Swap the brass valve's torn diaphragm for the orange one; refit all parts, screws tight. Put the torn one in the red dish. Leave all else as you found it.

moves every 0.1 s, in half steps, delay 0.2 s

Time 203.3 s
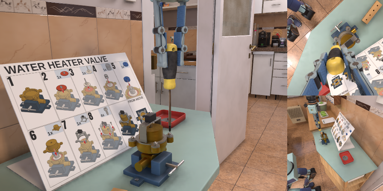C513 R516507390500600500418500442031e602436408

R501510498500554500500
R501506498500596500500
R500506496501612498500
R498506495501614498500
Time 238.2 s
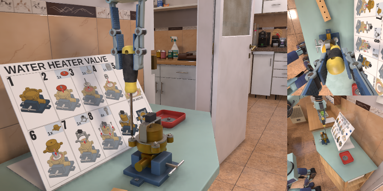C513 R494507384500600500405500532031e578447406

R501500503500390500500e492512527
R499500502500434500500
hold
hold
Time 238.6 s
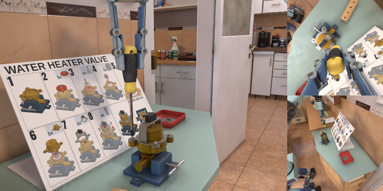C513 R494507385500600500412500453031e577449411

R500500500500500500500
R500500500
R500500500500494500500
R500502500499462502500
R501504503499434502500
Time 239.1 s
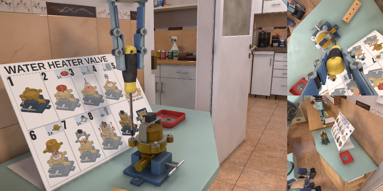C513 R494507385500600500414500449031e577449412

R501510503500456500500
R500514500500504500500
R499510497500554500500
R499510497500594500500
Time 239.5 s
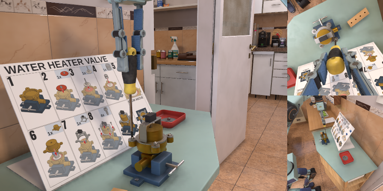C513 R494508385500600500434500425031e577450414

R497510497501612498500
R497510497501616498500
R496510498500614500500
R496510498500616500500
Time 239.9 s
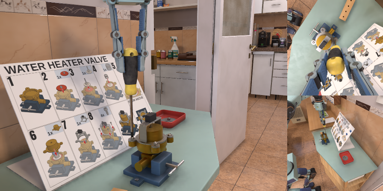C513 R494508385499600500403499475031e578448410

R496510500500616500500
R496510500500616500500e501496487
R496510500500616500500
R497510501500616500500
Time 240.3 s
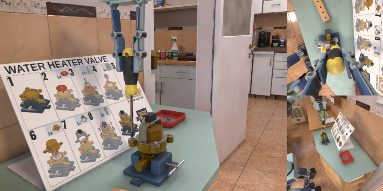C513 R494508384500600500418500558031e579446405

R497510501500616500500
R497510501500616500500
R497510503500618500500
R497510501500618500500
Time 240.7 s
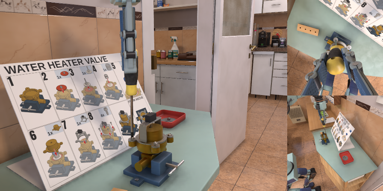C513 R494509385499600500490500600031e579445402

R497510501500616500500
R499510502500614500500
R499510502500616500500
R499510502500616500500
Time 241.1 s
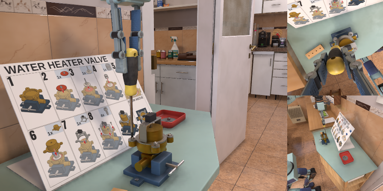C513 R493509385500600500570500571031e580444398

R500508500500616500500
R500508500500614500500
R500508500500616500500e504498491
R501508498500608500500
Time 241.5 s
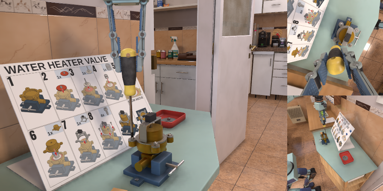C513 R494509386500600500600500492031e581444394

R500500500500566500500
R500492500500518500500
R498490499500456500500
R498494499500408500500
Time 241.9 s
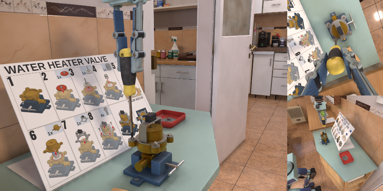C513 R494509386500600500571500429031e581443392

R497500501500386500500
R498500499500384500500
R498498499500384500500
R498498499500384500500
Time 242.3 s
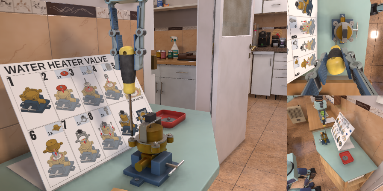C513 R493508385500600500598500479031e581444394

R499500497500384500500
R501500498500382500500
R501500498500384500500e495506522
R501502498498384499500
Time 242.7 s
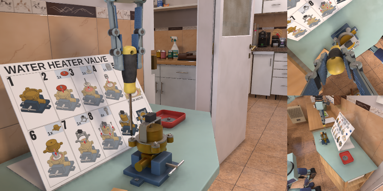C513 R493507385500600500577500563031e580444397

R500502500500382500500
R501500498500384500500
R502498496500382500500
R503500499500382500500
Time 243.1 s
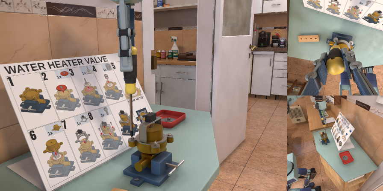C513 R493508385499600500500500600031e579445401

R503500499500384500500
R502500501500382500500
R501500503500384500500e495508526
R502500501500382500500
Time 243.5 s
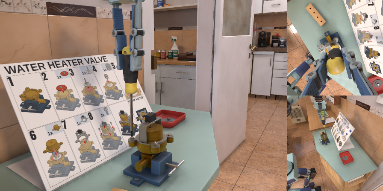C513 R494507384500600499421500561031e579446405

R502500501500384500500
R502500501500392500500
R502500501500434500500
R500500500500476500500
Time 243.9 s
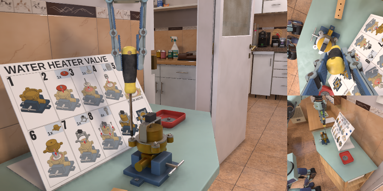C513 R494507385500600500403500476031e577448410

hold
hold
R501500503500464500500
R501502503500432500500
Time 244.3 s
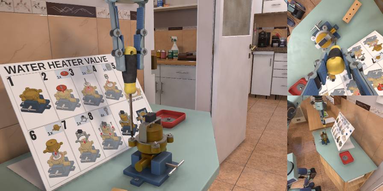C513 R494508385500600500414500449031e577449411

R499508502
R500514500500502500500
R500510500500554500500
R499508497500594500500e506494487
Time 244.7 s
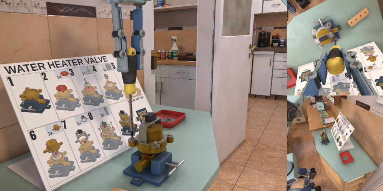C513 R494508385500600500433500426031e576450413

R497508497500612500500e505494485
R497508497500614500500
R496508498500616500500
R496508498500614500500
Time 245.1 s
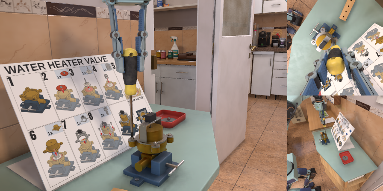C513 R494509385500600500403500475031e578448410

R496508498500616500500
R496508500500616500500
R496508500500616500500
R497508501502614501500
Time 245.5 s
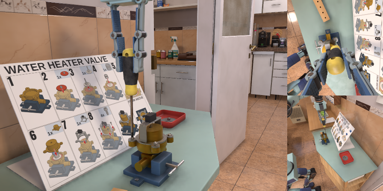C513 R494509385500600500419500558031e579447405

R497508501502614501500
R497508503500616500500
R497508503500616500500
R497508501502614501500
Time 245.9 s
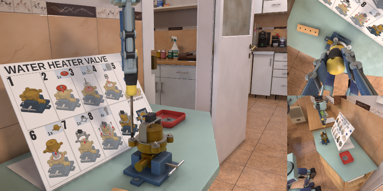C513 R494509385500600500491500600031e579445401

R499508502502616501500e503496488
R499508502502616501500e504496491
R499508502500616500500
R499508502500616500500
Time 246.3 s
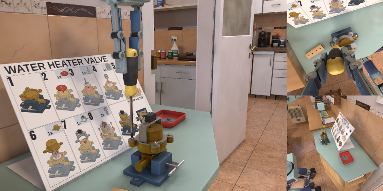C513 R493509385500600500571500571031e580445398

R501508503500616500500
R502508501502614501500
R501508498503614499500
R500506500501608498500
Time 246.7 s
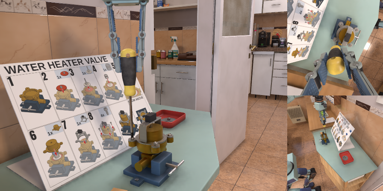C513 R494509386500600499600500491031e581444395

R500498500500566500500
R500490500500516500500
R500490500502456501500
R498496499500406500500
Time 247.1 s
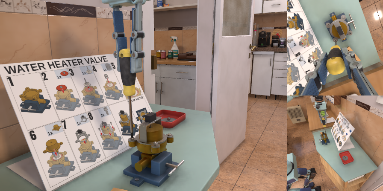C513 R494509386500600499570500429031e581443392

R498498499500388500500
R497500501500386500500
R499500497500384500500
R499500497500382500500
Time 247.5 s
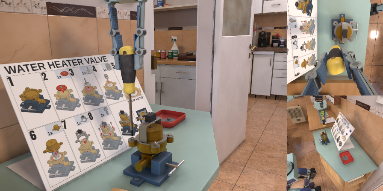C513 R493507386500600500598500478031e581444393

R498500499500382500500
R500500500500384500500e494504524
R501500498498384499500
R501500498499382497500
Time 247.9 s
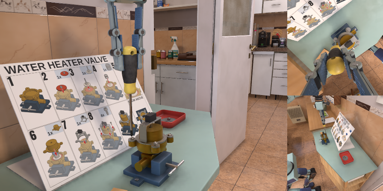C513 R493508385499600500578500563031e580444396

R501500498500382500500
R501500498500382500500
R503498499500384500500
R501500498500384500500
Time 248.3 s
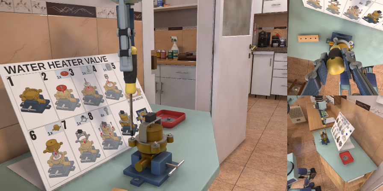C513 R493508385500600500499500600031e579445401

R503502499500384500500
R503500499500384500500
R502500501500382500500e495508526
R502500501500382500500
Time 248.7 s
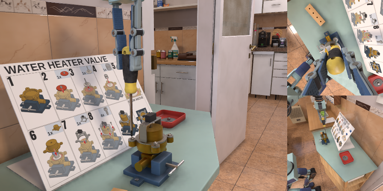C513 R494508385500600500422500563031e579446404

R501500503500382500500
R502498501500392500500
R502500501500432500500
hold
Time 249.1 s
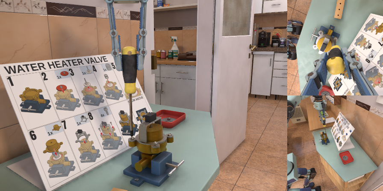C513 R494507385500600500403500477031e578448410

hold
R500500500500500500500
hold
R500500500500492500500
R500500500500462500500
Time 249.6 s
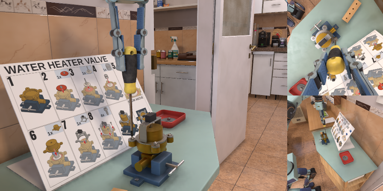C513 R494508385500600500414500449031e577448411

R499502502500436500500
R499510502500458500500
R500514500500502500500
R500512500500554500500
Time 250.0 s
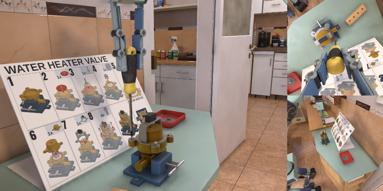C513 R494508385500600500430500428031e577449412

R498508499500594500500
R499508497501612498500e504494482
R497508497501614498500e504494482
R498508499500616500500e504492480
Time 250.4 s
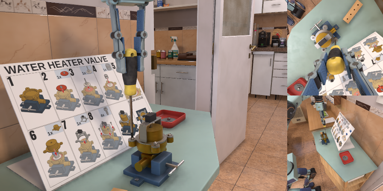C513 R494509385500600499411500455031e577448411

R498508499500616500500e504492480
R496508498501614498500e503494479
R496508498501614498500e502494481
R497508501502614501500e504494482
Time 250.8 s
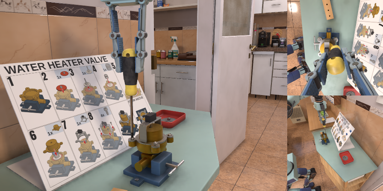C513 R494509385500600499408500539031e579447407

R497508501502616501500
R497508501500618500500
R497508501500616500500
R499508502500614500500
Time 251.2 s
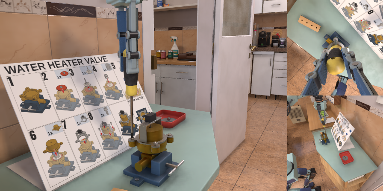C513 R494509385500600500470500595031e579446402

R499508502501614498500
R499508502501618498500
R499508502503616499500
R502508501502614501500
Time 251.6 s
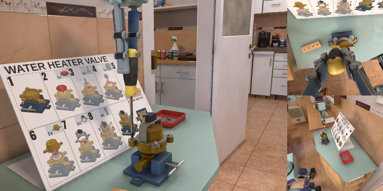C513 R493509385500600499553501585031e580445398

R502508501500616500500
R501508503500614500500
R500508500501616498500
R501508498501616498500
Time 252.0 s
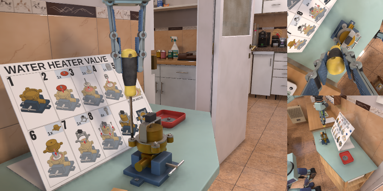C513 R494509385500600499599501514031e581444395

R501506498501608498500
R501498498500568500500
R500492500500516500500
R500490500500456500500e499500513
